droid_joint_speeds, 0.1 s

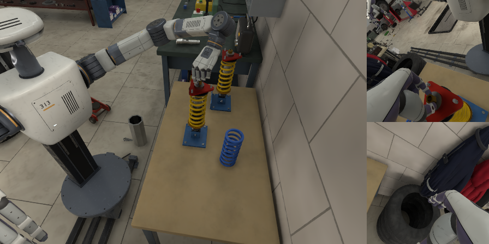R joints 129 51 -84 84 -89 97 -146, 548 -302 494, 0 0 -100, 100 0 0, 96, tips 15 -12 123, 21 106 124, 4 106 125, -13 107 122, -28 104 102. L joints 120 53 -104 60 139 -105 -81, 540 369 355, 0 0 -100, 14 99 0, 5, tips 15 -33 124, 16 -62 125, 7 -45 62, -10 -42 56, -22 -42 51. Torso joints 543. Base. Camera 838 -258 840, -35 59 -73, 86 52 0

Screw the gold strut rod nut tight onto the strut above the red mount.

[-0.02, 0.00, -0.01, -0.02, 0.00, -0.01, -0.02, 0.00, 0.000, 0.000, 0.000, 0.000, 0.000, 0.000, 0.000, 0.000, 0.000, 0.000, 0.000, 0.000, 0.000, 0.000, 0.000, -0.02, -0.01, 0.01, -0.01, 0.02, -0.02, -0.03, 1.00, -0.002, -0.016, 0.001, -0.001, 0.011, 0.000, 0.000, 0.000, 0.000, 0.000, 0.000, 0.000, 0.000, 0.000, 0.000, 0.000, 0.000, 0.000, 0.00]
